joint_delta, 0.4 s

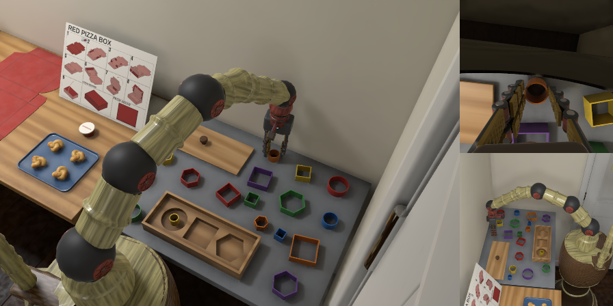R joints 22 46 22 62 0 51 -22, 712 -267 40, -1 0 -100, 0 -100 0, 39. Torso joints 264. Base. Camera -272 -452 1253, 59 21 -78, 34 -94 0

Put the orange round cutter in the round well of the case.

R500491497503500509500495 B500500500
